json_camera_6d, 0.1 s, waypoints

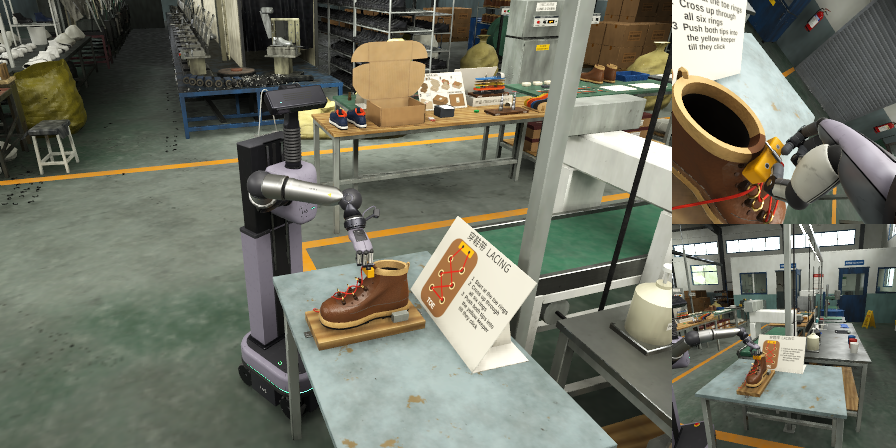R 85 126 1463, 1 90 44, 30 42 -86, 6, tips 14 26 90, 15 53 91, 6 36 62, -8 33 55. Base. Camera 968, -1 -90 -44
{"arm": {"position": [0.085, 0.126, 1.463], "rotation": [0.954, -0.140, 0.265, 0.299, 0.418, -0.858], "gripper": 0.006, "thumb": [0.014, 0.026, 0.090], "index": [0.015, 0.053, 0.091], "middle": [0.006, 0.036, 0.062], "ring": [-0.008, 0.033, 0.055]}, "base": [0.000, 0.000, 0.000]}

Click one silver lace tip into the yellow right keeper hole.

{"arm": {"position": [0.081, 0.127, 1.464], "rotation": [0.982, -0.085, 0.171, 0.191, 0.429, -0.883], "gripper": 0.006, "thumb": [0.014, 0.025, 0.090], "index": [0.014, 0.054, 0.092], "middle": [0.006, 0.036, 0.063], "ring": [-0.008, 0.033, 0.055]}, "base": [0.000, 0.000, 0.000]}
